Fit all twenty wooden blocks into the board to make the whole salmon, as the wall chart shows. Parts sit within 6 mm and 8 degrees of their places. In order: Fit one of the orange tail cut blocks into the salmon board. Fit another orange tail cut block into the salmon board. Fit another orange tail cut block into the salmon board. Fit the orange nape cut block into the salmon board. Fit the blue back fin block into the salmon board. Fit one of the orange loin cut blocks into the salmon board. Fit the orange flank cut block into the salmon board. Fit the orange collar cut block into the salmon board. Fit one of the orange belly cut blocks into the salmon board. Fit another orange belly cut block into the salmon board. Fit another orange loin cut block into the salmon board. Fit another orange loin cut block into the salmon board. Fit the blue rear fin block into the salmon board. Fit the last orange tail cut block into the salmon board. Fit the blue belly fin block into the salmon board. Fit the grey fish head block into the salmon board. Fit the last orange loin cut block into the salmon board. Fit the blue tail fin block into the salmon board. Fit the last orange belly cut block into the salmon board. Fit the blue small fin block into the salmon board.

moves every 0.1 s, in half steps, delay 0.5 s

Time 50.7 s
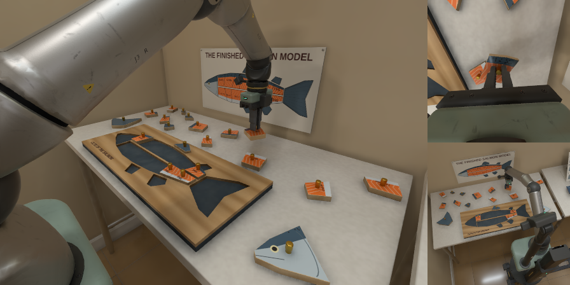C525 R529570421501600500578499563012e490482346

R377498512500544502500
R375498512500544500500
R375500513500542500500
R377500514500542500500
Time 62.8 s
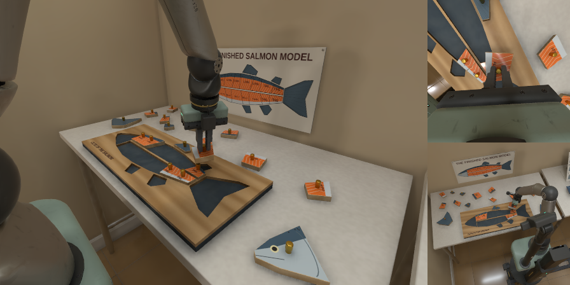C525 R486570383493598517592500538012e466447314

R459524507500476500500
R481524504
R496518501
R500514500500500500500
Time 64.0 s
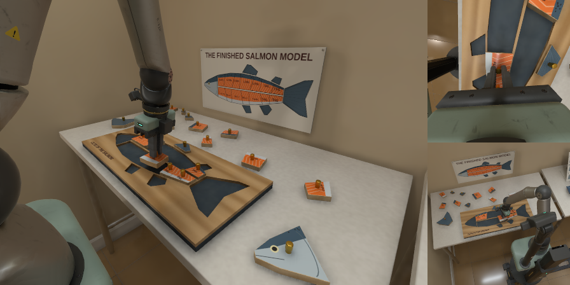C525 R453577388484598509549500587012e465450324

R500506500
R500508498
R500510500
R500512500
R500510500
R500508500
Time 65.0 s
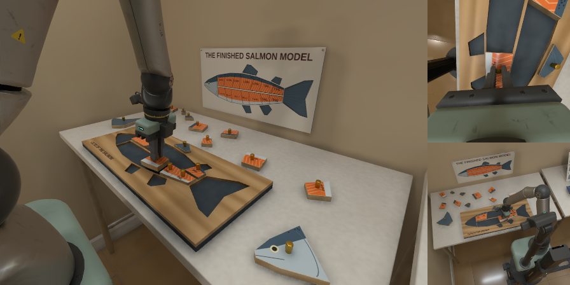C525 R453579388484598509549500587012e467452326

R507504493
R503502496
R500502498
hold
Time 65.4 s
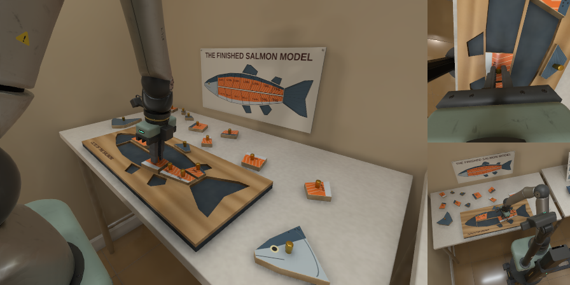C525 R453581388484598509549500587012e467453327

hold
R500502498500500500513
hold
hold
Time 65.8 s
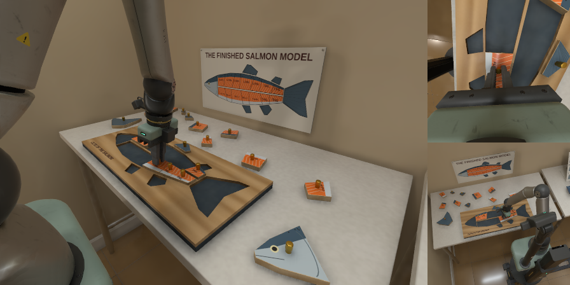C525 R455582387483598509549500587012e468453327

hold
R500496500
R500488500
R504476501
R510460499
R529460494498502498507
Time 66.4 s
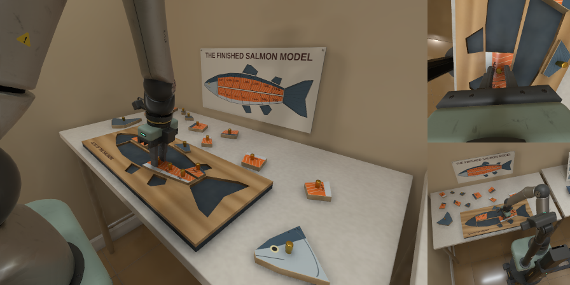C525 R455583387483598509549500587025e468453327

R556476485
R581490481498504498500
R600496477499506496500
R608500474497506496500
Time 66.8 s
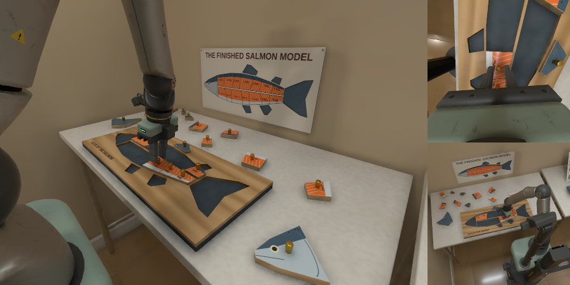C525 R455579387484598509549500587025e467452325

R613500473497506496500
R613500473497506494500
R613500473497506494500
R612502475497506496500
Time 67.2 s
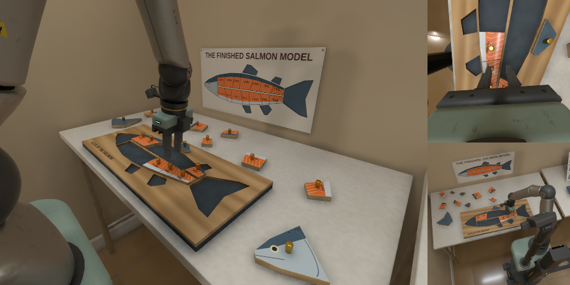C525 R469574384486599509552500586032e468450318

R613500473497506496500
R611500472497506494500
R613500473497506494500
R612500475497506496500
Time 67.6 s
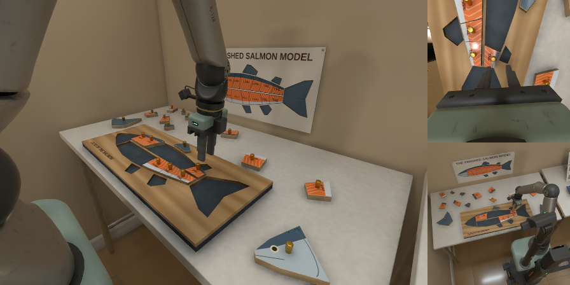C525 R494574378490599507555500583032e475452314

R612500475497506496500
R611500472497508494500
R611500472497506494500
R606500476497506496500
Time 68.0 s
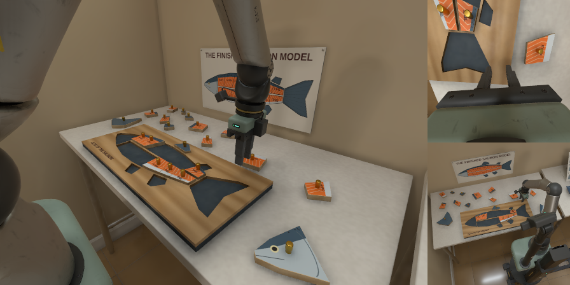C525 R519574372493600505559500581032e484456311

R593502480497506496500
R569504483497504496500
R540506489
R519506496
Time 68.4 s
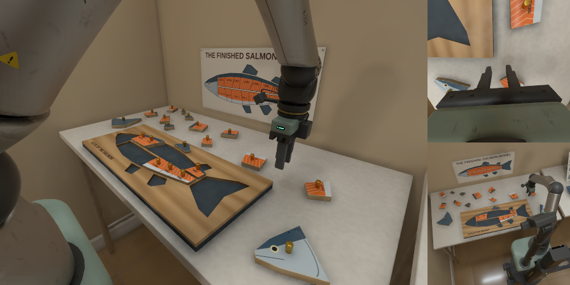C525 R543574366497600502563500578032e493462310

hold
R500502500
hold
hold
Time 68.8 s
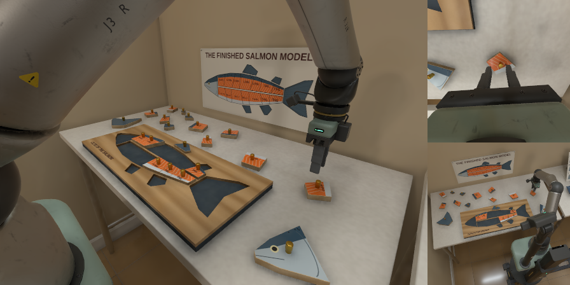C525 R561574361499600500565501576032e501470310

R500514500
R500528500
R500540500
R500542500
R500538500
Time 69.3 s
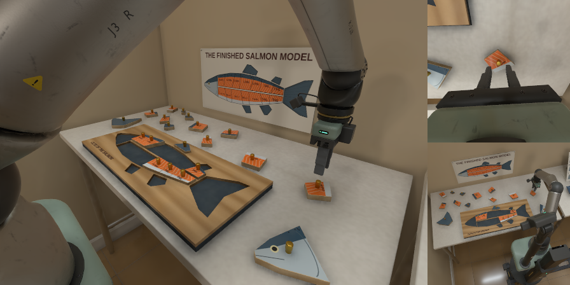C525 R563575361500600500565500576032e502472310

R500526500
R500516500
R500508500
hold
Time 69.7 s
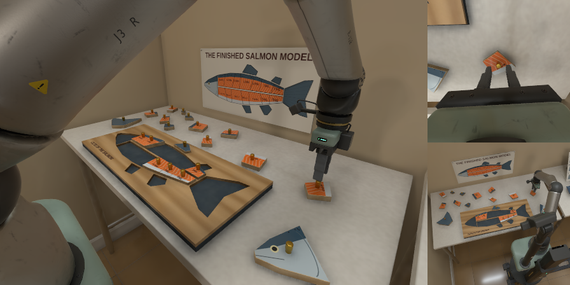C525 R563580361500600500565500576032e504474311

hold
R500500502500500500468
hold
R500500500
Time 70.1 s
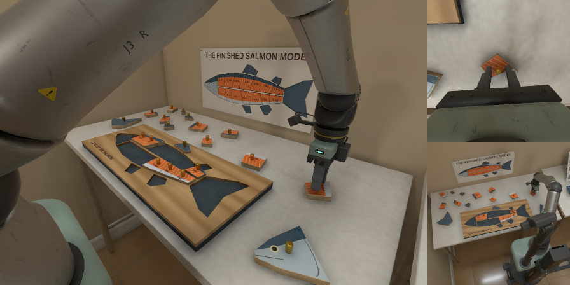C525 R563587361500600500565500576032e506477312

hold
hold
hold
R500494500
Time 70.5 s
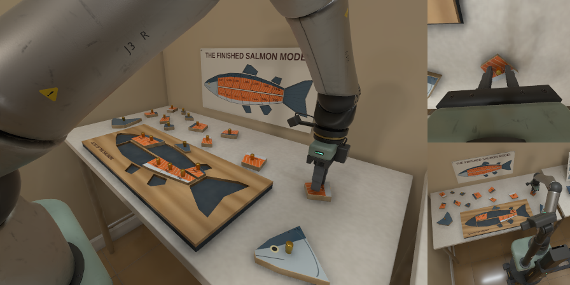C525 R563587361500600500565500576014e506477312

R500482500
R498460502
R494442503500502500500
R476436511500510500500e473464490
R453442520500520500500
R425462530500532500500
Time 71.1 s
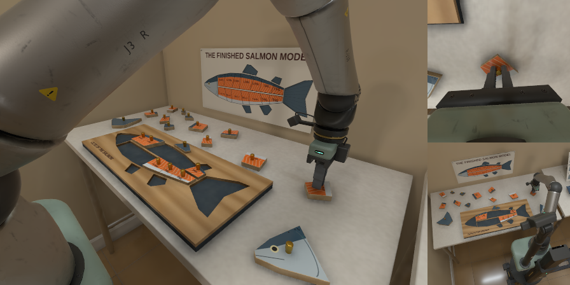C525 R563586361500600500565500576012e506477312

R406482542500540502500
R395494544500544502500
R393500544500544500500
R391500546500544500500
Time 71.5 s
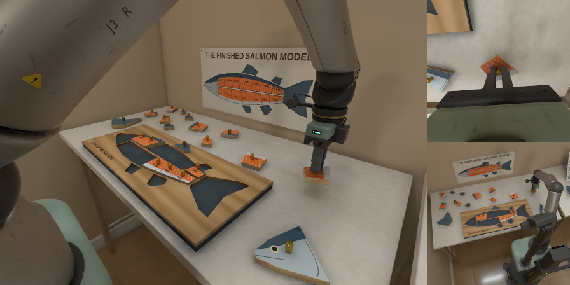C525 R559574363500600500570500572012e502471311

R393500546500546500500
R393500546500546502500
R393500546500546502500
R393498548500546500500
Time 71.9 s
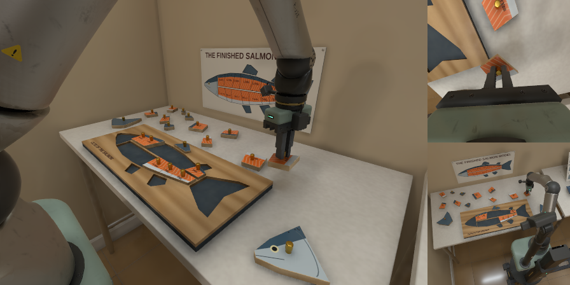C525 R538570372500600500588500547012e490461315

R393498546500546500500
R393500546502544500500
R393500546502544500500
R391498546500546502500
